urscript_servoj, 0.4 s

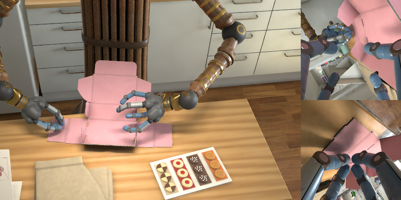R joints 76 48 -103 95 94 -66 -78, 576 -180 892, -2 74 -67, -1 67 74, 11, tips 0 -16 179, 16 0 179, 0 15 179, -16 0 179. L joints 73 55 -108 99 121 -55 -59, 574 114 994, -1 -92 -39, -45 35 -82, 78, tips 0 49 179, 48 0 178, 0 -49 179, -63 11 180. Torso joints 489. Base. Camera 1836 226 2365, -70 0 -71, -5 100 5
servoj([1.3199, 0.8376, -1.8053, 1.6496, 1.6356, -1.1586, -1.3550]) # right
rq_move(240) # right
set_thumb([0.000, -0.016, 0.179]) # right
set_index([0.016, 0.000, 0.179]) # right
set_middle([0.000, 0.015, 0.179]) # right
set_ring([-0.016, 0.000, 0.179]) # right
servoj([1.2802, 0.9603, -1.8872, 1.7196, 2.1138, -0.9618, -1.0350]) # left
rq_move(153) # left
set_thumb([0.000, 0.049, 0.179]) # left
set_index([0.048, 0.000, 0.178]) # left
set_middle([0.000, -0.049, 0.179]) # left
set_ring([-0.063, 0.011, 0.180]) # left
set_torso([0.489])
set_base([0.000, 0.000, 0.0000])

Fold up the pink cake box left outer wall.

servoj([1.3339, 0.8480, -1.7947, 1.6428, 1.6535, -1.1806, -1.3743]) # right
set_middle([0.000, 0.016, 0.179]) # right
servoj([1.2104, 1.0427, -1.8633, 1.7972, 1.9273, -0.9395, -1.2114]) # left
set_thumb([0.000, 0.049, 0.178]) # left
set_index([0.049, 0.000, 0.179]) # left
set_ring([-0.050, 0.001, 0.179]) # left
set_torso([0.490])
set_base([0.000, 0.000, 0.0001])
